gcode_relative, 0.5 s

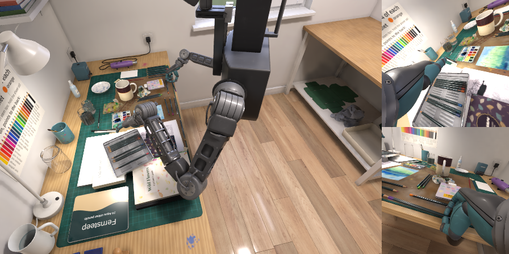R 478 -394 750, -3 40 -91, 93 34 12, 0, tips 17 35 107, 19 51 107, 6 43 66, -10 41 58. L 478 204 885, 3 -1 -100, -99 11 -3, 18, tips 55 -104 75, 24 -130 110, 4 -144 111, -15 -132 110. Base. Camera 23 804 1678, 18 -64 -75, -98 -22 -5

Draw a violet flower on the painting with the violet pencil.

T1 G91 G1 X20.3 Y55.7 Z40.6 A2.7 B2.0 C0.0 S0.0
T1 M100 (index) 0.1 -1.0 -0.2
T1 M100 (middle) 0.1 1.1 -2.4
T1 M100 (ring) 0.0 1.1 -1.5
T2 G91 G1 X-31.7 Y-44.8 Z-24.8 A-0.1 B-1.9 C-7.0 S18.4
